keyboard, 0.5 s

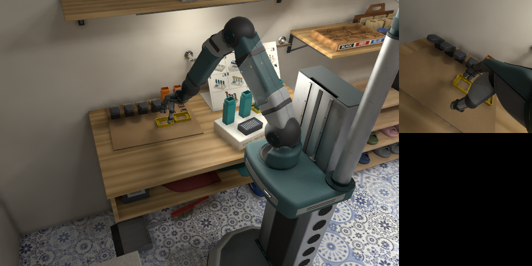R -139 852 1205, -27 95 -12, -39 1 92, 71, tips 15 4 125, 23 90 125, 6 90 125. Base. Camera 1751, 1 62 78, 100 -1 0

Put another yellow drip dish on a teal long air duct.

> a1 f39 w61 e4
